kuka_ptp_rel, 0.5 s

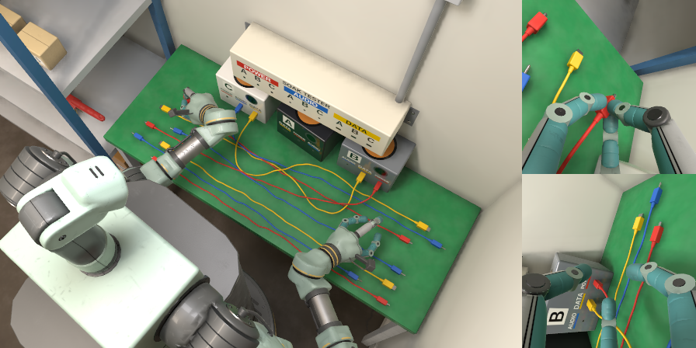R joints 15 41 -62 106 -17 -81 -57, 501 -278 99, 91 -23 -36, -33 14 -93, 45, tips 0 -30 147, 26 15 147, -26 15 147. L joints 16 3 -13 84 -11 -114 -60, 491 363 83, 20 80 -57, 13 55 82, 5, tips 0 6 146, 14 -4 147, -10 -4 148. Torso joints 485. Base. Camera 60 -323 1372, 27 26 -93, 63 -77 -3

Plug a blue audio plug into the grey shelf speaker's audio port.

R: PTP_REL {A1 -5.47, A2 -11.30, A3 13.54, A4 0.88, A5 9.37, A6 -20.71, A7 1.77}
R: GRIP(45.2)
L: PTP_REL {A1 -6.54, A2 11.46, A3 -8.55, A4 14.52, A5 6.12, A6 9.27, A7 -11.48}
L: GRIP(0.0)
